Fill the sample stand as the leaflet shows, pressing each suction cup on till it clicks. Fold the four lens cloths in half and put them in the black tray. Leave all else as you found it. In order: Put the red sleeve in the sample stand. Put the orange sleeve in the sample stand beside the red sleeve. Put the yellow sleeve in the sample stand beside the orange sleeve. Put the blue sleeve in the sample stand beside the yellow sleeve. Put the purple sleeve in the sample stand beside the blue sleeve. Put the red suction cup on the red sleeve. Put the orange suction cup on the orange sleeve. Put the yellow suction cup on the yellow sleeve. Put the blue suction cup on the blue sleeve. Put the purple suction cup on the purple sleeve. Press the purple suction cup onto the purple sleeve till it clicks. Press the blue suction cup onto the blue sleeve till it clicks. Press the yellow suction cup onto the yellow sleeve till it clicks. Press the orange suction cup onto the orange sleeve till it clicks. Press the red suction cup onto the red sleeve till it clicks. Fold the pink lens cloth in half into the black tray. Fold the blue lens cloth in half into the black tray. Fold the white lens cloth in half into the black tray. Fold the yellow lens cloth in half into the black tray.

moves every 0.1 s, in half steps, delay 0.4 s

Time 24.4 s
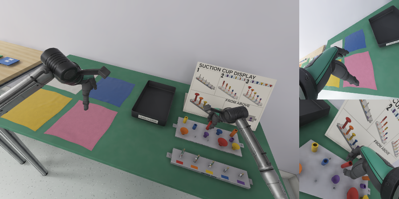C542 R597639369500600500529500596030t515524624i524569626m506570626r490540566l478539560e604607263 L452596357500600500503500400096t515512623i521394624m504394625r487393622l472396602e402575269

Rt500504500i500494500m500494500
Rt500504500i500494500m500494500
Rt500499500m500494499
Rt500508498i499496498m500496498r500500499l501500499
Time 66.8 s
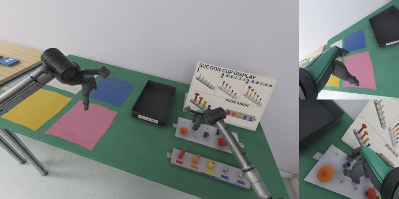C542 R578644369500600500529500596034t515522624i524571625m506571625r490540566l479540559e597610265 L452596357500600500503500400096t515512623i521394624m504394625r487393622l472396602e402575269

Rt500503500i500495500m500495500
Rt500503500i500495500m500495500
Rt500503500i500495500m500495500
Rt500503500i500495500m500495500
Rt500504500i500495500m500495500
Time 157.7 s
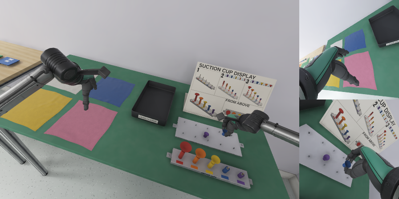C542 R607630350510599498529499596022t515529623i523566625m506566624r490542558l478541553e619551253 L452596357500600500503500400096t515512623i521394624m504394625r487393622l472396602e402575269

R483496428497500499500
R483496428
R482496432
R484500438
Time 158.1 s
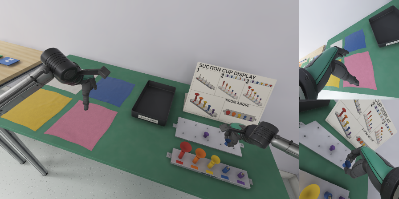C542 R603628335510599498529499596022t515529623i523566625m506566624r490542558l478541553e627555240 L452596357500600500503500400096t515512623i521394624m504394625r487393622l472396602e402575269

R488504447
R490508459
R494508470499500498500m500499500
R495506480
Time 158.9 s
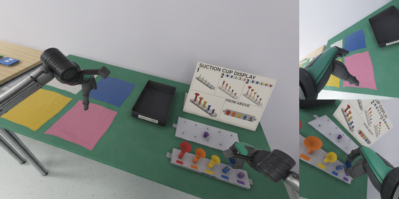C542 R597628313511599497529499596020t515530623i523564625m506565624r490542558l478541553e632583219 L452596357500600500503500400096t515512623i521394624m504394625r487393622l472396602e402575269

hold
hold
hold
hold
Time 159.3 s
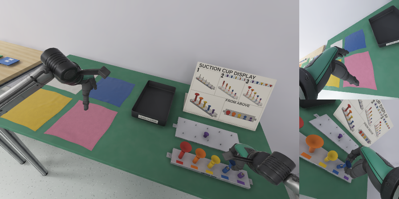C542 R597629313511599497529500596020t515530623i523564625m506565624r490542558l478541553e631585218 L452596357500600500503500400096t515512623i521394624m504394625r487393622l472396602e402575269

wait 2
R499502498506500500500
R501504497515500499500
R501508496524500496500
R502510493530500494500
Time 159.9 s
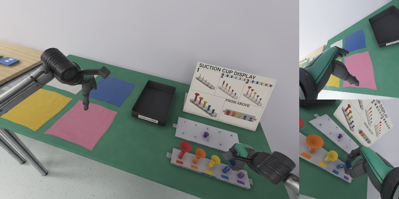C542 R597629313511599497529500596020t515530623i523564625m506565624r490542558l478541553e631584218 L452596357500600500503500400096t515512623i521394624m504394625r487393622l472396602e402575269

R500510494528500494500
R501506496520500497500
R499504498512500498500
hold
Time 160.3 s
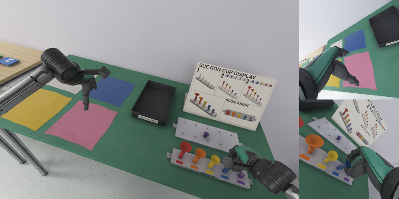C542 R597630313513599509529488595020t515530623i523564625m506565624r490542558l478541553e630591214 L452596357500600500503500400096t515512623i521394624m504394625r487393622l472396602e402575269

R500500500
hold
hold
Rt500503500i500498500m500498499
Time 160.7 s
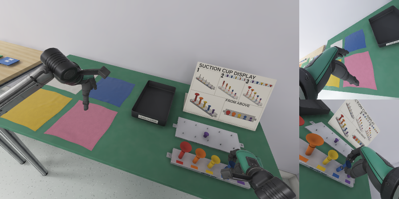C542 R597632312516596521528475593020t515530623i523564625m506565624r490542558l478541553e626599205 L452596356500600500503500400096t515512623i521394624m504394625r487393622l472396602e402575269

hold
hold
Rt500503500m500499500
Rt500502500r500500501l501500501
Rt500501500i500499500m500500501r500500502l501499502
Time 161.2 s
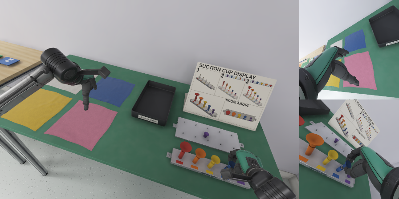C542 R597632312516597521528475593020t515529624i523565625m506565624r490542558l478541553e626599205 L452596357500600500503500400096t515512623i521394624m504394625r487393622l472396602e402575269

Rr500499503
Rt500500499m500501500l500499502
R500500500i500499500r500499502l500499502
R498502501r500500502l500499502
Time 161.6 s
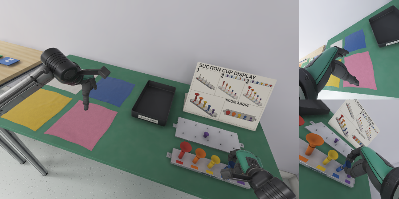C542 R597632312516597521528475593021t515529624i524565625m506565624r490542558l479541553e626599205 L452596357500600500503500400096t515512623i521394624m504394625r487393622l472396602e402575269

R498504501t500500501r500500502l500500502
R500504500t501503500i500498499m500499500
R500504500r500500499l500500499
R500504500
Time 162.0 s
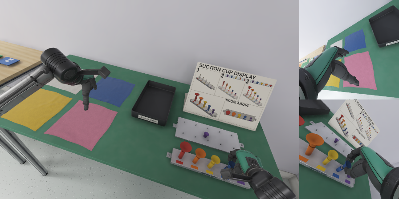C542 R597632312516597521528475593022t515528624i524565626m506566625r490541562l479540556e626599205 L452596357500600500503500400096t515512623i521394624m504394625r487393622l472396602e402575269

R500504500t500502500
R500504500t500501500e504494501
R499504498i500499500r500500501l501500501
Rt500501500
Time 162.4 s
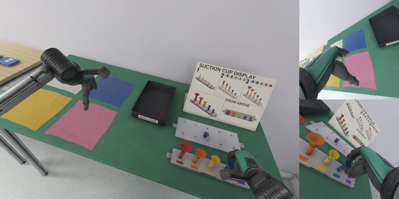C542 R597633312516597521528475593021t515529624i524564625m506565625r490541562l478539557e626599205 L452596357500600500503500400096t515512623i521394624m504394625r487393622l472396602e402575269

R500500500r500500502
Rl500500501
Ri499500500
Rm500501500l500500501
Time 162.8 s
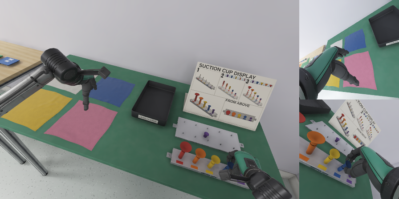C542 R597634312516597521528475593021t515529624i524565625m506565625r490541562l479539556e627598205 L452596357500600500503500400096t515512623i521394624m504394625r487393622l472396602e402576269

Rt500501500
Ri500499500r500500501
hold
hold
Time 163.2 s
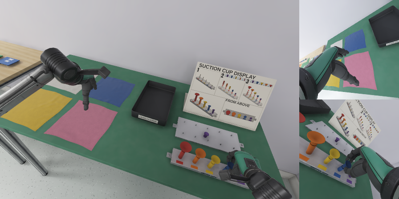C542 R597634312516597521528475593022t515529624i524565625m506565625r490541564l479539558e627599205 L452596357500600500503500400096t515512623i521394624m504394625r487393622l472396602e402575269

hold
R500502500
Rt500500499
R500502500
R500502500
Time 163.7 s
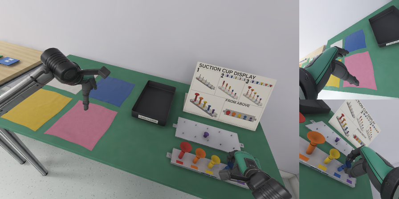C542 R597634312516597521528475593022t515529625i524565626m506566625r490541565l479539558e627599205 L452596357500600500503500400096t515512623i521394624m504394625r487393622l472396602e402575269

Ri500501499
Rt500503500i500500499m500499500
Rt500504500i500499500m500498500r500500498l500500499
Ri500497500l500501498
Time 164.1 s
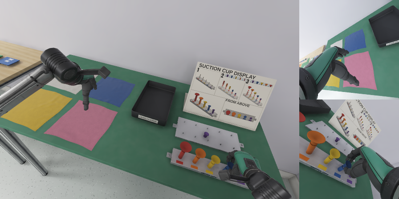C542 R597634312516597521528475593022t515528624i524565626m506566625r490541565l479539558e627599205 L452596357500600500503500400096t515512623i521394624m504394625r487393622l472396602e402575269

Rr499500497
Rl500500498
hold
Rt500502500i500499500
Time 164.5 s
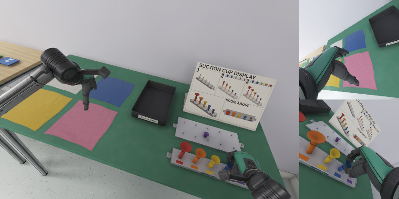C542 R597634312516597521528475593020t515530624i524565625m506566625r491541564l479539558e627599205 L452596357500600500503500400096t515512623i521394624m504394625r487393622l472396602e402575269

Rt500501500
Rt500501500i500500499m500501500l500500501
Rt500499500i500501500
Rt500498500i500502500m500502500
Rt500497500i500503500m500503500
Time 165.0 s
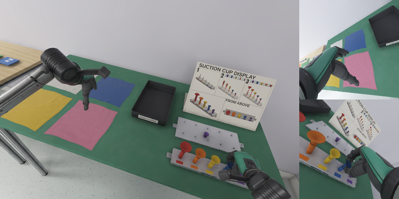C542 R597634312516597521528475593020t515529624i524564625m506565625r490540561l478540555e627599205 L452596357500600500503500400096t515512623i521394624m504394625r487393622l472396602e402575269

Rt500496500i500504500m500504500r500500501
Rt500492500i500509500m500507500r500500502l501500502
hold
Rr500500502
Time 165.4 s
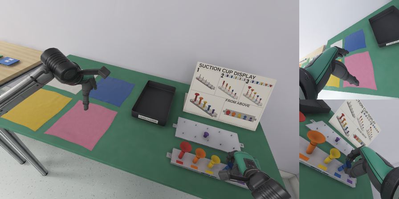C542 R597634312516597521528475593023t515528624i524565625m506567625r490540561l478540556e627599205 L452596357500600500503500400096t515512623i521394624m504394625r487393622l472396602e402575269

Rt500498500r500500502l500500502
Rr500500502
hold
hold
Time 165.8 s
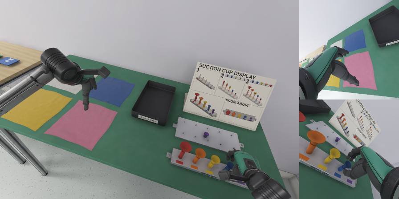C542 R597634312516597521528475593039t515520624i524574625m506574625r490540563l479540558e627599205 L452596357500600500503500400096t515512623i521394624m504394625r487393622l472396602e402575269

Rr500500501
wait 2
R500496500
R500490500
R498480501
R498474505499500503500t500502500i500498500m500498500
R496476525495504504500t501504499i500499500r500500499
R492480543494510506500t500501500m500499500r501500500
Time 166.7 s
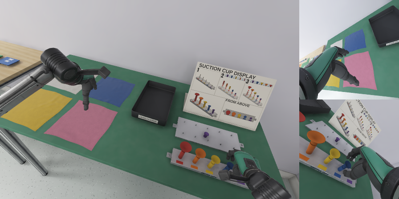C542 R597634312516597521528475593040t515519624i524575625m506574625r490540566l478540560e627599205 L452596357500600500503500400096t515512623i521394624m504394625r487393622l472396602e402575269

R493488547494510506500i500499500
R494496542494508506500
R496500535495506504500t500501500
R499498532495508504500r499500500
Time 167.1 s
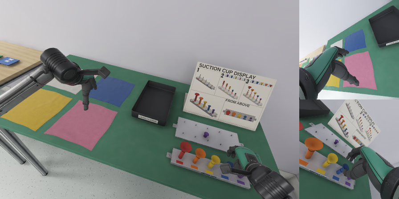C542 R596629316514597519531478593038t515520624i524574625m506573625r490540566l478540560e628596209 L452596356500600500503500400096t515512623i521394624m504394625r487393622l472396602e402575269

R499498532495508504500
R493504547492510507500
R489512572491514510500
R487516589489516510500
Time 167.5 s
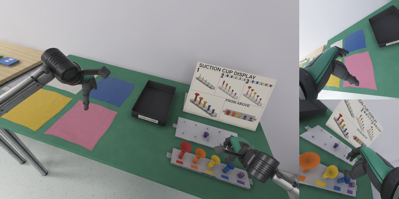C542 R596629324512598514537482591037t515520624i524573625m506573625r491540566l478540560e632576225 L452596357500600500503500400096t515512623i521394624m504394625r487393622l472396602e402575269

R485518595489516512500
R486520588489516512500
R489520576491514510500
R491522558494510506500
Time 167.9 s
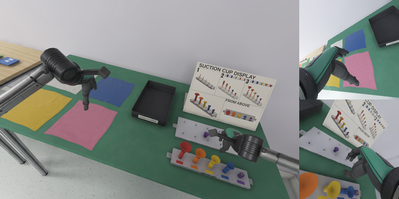C542 R594630336507599508546490588037t515521624i524573625m506573625r490540566l478540560e625550242 L452596356500600500503500400096t515512623i521394624m504394625r487393622l472396602e402575269

R494524538
R499522522
R502516512
R502508506
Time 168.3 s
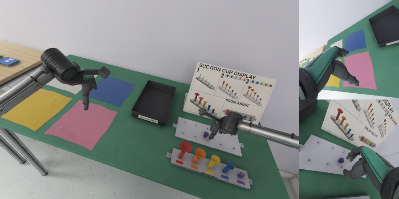C542 R591634353500600500555500583037t515521624i524573625m506573625r490540566l478540560e611546261 L452596357500600500503500400096t515512623i521394624m504394625r487393622l472396602e402575269

hold
hold
hold
hold
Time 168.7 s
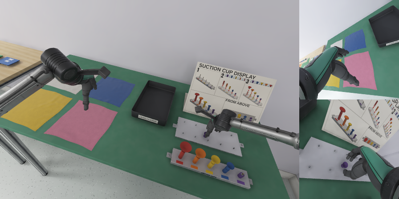C542 R590639357499600499556501583037t515521624i524573625m506573625r490540566l478540560e606549267 L452596357500600500503500400096t515512623i521394624m504394625r487393622l472396602e402575269

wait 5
R500502500
R500506500
R500510500
R500512500502500499500
R503512501
R501510502
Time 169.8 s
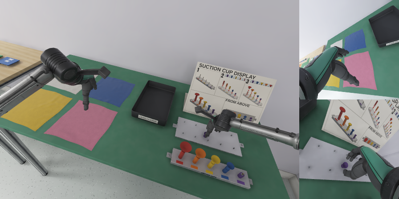C542 R591639357499600500556501583037t515521624i524573625m506573625r490540566l478540560e606549268 L452596357500600500503500400096t515512623i521394624m504394625r487393622l472396602e402575269

R501510502
R500510500
R500512500
R500512500
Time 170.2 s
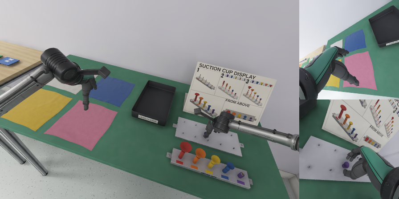C542 R591641357500600500556500583037t515521624i524573625m506573625r490540566l478540560e606550268 L452596357500600500503500400096t515512623i521394624m504394625r487393622l472396602e402575269

R499510498
R499510498
R499508498
hold
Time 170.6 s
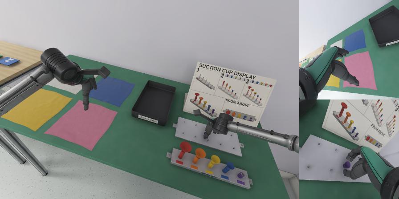C542 R591644358500600500556500583037t515521624i524573625m506573625r490540566l478540560e606551269 L452596357500600500503500400096t515512623i521394624m504394625r487393622l472396602e402575269

R502502499
hold
R500500500
hold
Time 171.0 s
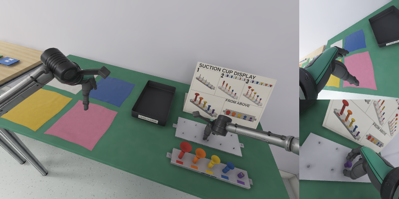C542 R591646358500600500556500583037t515521624i524573625m506573625r490540566l478540560e605552270 L452596357500600500503500400096t515512623i521394624m504394625r487393622l472396602e402575269

hold
Rt500501500m500499500
Rt500505500i500496500m500495500
hold
Rt500505500i500496500m500495500
Rt500504500i500496500m500495500
Rt500504500i500496500m500495500
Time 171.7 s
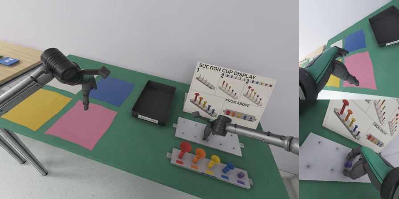C542 R591646358500600500556500583037t515521624i524573625m506573625r490540566l478540560e605552270 L452596357500600500503500400096t515512623i521394624m504394625r487393622l472396602e402575269

Rt500504500i500496500m500495500
Rt500504500i500496500m500495500
Rt500504500i500496500m500495500
Rt500504500i500496500m500495500
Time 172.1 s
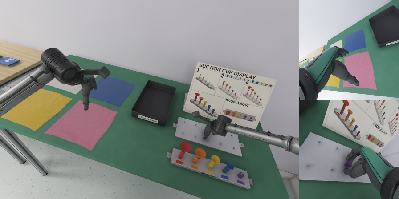C542 R591646358500600500556500583025t515527624i524567625m506566625r490540566l478540560e605552270 L452596357500600500503500400096t515512623i521394624m504394625r487393622l472396602e402575269

Rt500505500i500496500m500495500
Rt499500500i500496500m500500499
Ri500496500m500501499
Ri500495500
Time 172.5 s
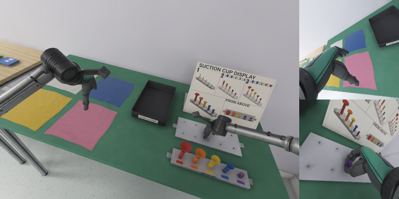C542 R591646358500600500556500583015t515532624i524562625m506560625r490540566l478540560e605552270 L452596357500600500503500400096t515512623i521394624m504394625r487393622l472396602e402575269

Rt501506499i499500500m500498500
Rt502517495i498496498m500493498r500500498l501500498
Rt502520494i498494497m500492497r500500497
Rt502516494i499492496l501500497
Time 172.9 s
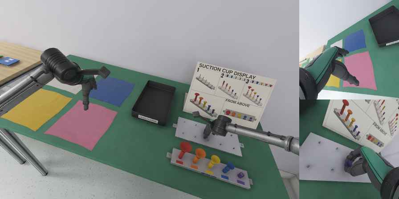C542 R591646358500600500556500583012t515532625i524558625m506559625r490540566l478540560e605552270 L452596357500600500503500400096t515512623i521394624m504394625r487393622l472396602e402575269

Rt502518493i498490496m499490495r500500497
Rt502519492i498489496m499489494r500500497l501500498
Rr500500497l500500498
Ri498490496m499490495r500500497l500500498
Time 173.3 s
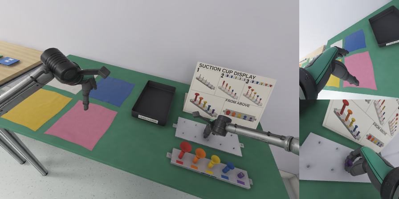C542 R591646358500600500556500583007t515536624i523558625m507558625r490540564l479540558e605552270 L452596357500600500503500400096t515512623i521394624m504394625r487393622l472396602e402575269

R500496500t503518493l500500498
R500492500r500501497l500501498
R500484500
R499476498
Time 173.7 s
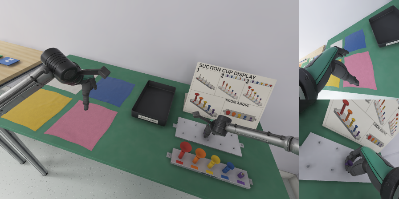C542 R591646358500600500556500583005t515537623i524556625m506557624r490540561l479540555e605552270 L452596357500600500503500400096t515512623i521394624m504394625r487393622l472396602e402575269

R499468498r500501499l500501498
R502462499
R508462493500498500500
R517464481500496500500r500501499
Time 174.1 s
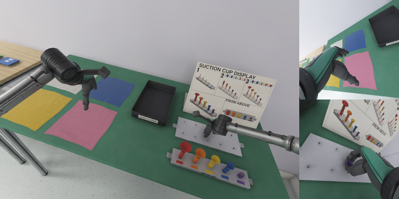C542 R591645358500600500556500583004t515537623i523556625m506556624r490541558l478541553e605552270 L452596357500600500503500400096t515512623i521394624m504394625r487393622l472396602e402575269

R530474466500494500500
R541484454500492500500
R547492447500492500500
R548494445498490501500t503519493i498490496r499501500
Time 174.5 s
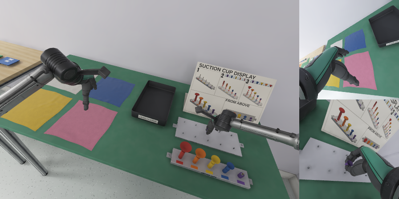C542 R591638357500600501556500583004t515537623i523556625m506556624r490542557l478542551e607549267 L452596357500600500503500400096t515512623i521394624m504394625r487393622l472396602e402575269

R550494444497490499500t503522491i498489495m500490495
R551492446499490498500t503525489i498487494m500488494
R548494445500492500500t504526488i497486494m499487493
R546494444500492500500i497487495
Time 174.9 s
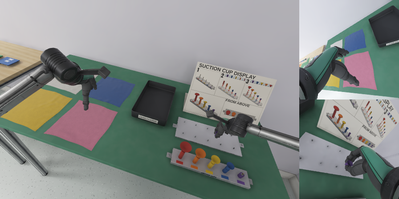C542 R599634349500600501552499586004t515537623i523556625m506556624r490542556l478542551e616548256 L452596357500600500503500400096t515512623i521394624m504394625r487393622l472396602e402575269

R536496445500490500500
R518496449500488500500t504525489i497486494
R507498453500488500500e503660429
R504498446497486499500e483640434
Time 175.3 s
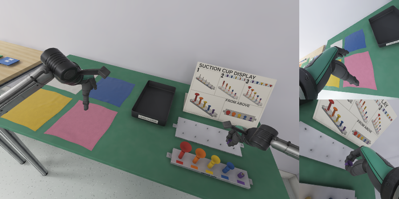C542 R609633337500600500546500589003t514538623i524555624m506556624r489543556l478542551e627555239 L452596357500600500503500400096t515512623i521394624m504394625r487393622l472396602e402575269

R508500432497486497500e475608428
R503502431499488498500e474578431
R501506438499490498500
R499508454
